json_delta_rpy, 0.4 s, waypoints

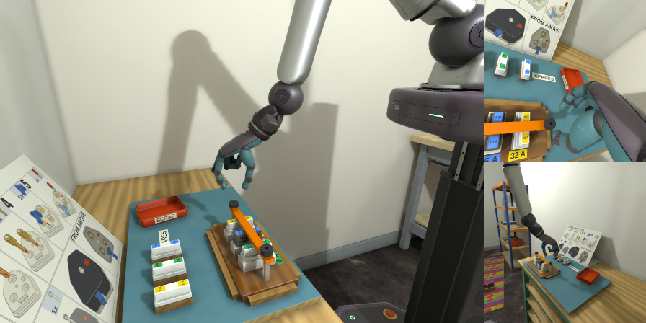R 538 -41 918, 1 0 -100, 97 -25 1, 36, tips 15 21 124, 24 72 125, 6 72 125, -10 40 66, -21 40 59. Camera 566 554 1180, -8 -94 -33, -100 8 -1

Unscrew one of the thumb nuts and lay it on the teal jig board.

{"arm": {"position": {"x": -0.1, "y": -1.4, "z": -49.5}, "rotation": {"roll": 0.0, "pitch": 0.8, "yaw": -0.5}, "thumb": {"thumb_x": 0.1, "thumb_y": -0.3, "thumb_z": 0.0}, "index": {"index_x": 0.0, "index_y": 0.2, "index_z": 0.0}, "middle": {"middle_x": 0.0, "middle_y": 0.1, "middle_z": 0.0}, "ring": {"ring_x": 0.0, "ring_y": 0.0, "ring_z": -0.7}, "little": {"little_x": 0.3, "little_y": 0.1, "little_z": -0.1}}}
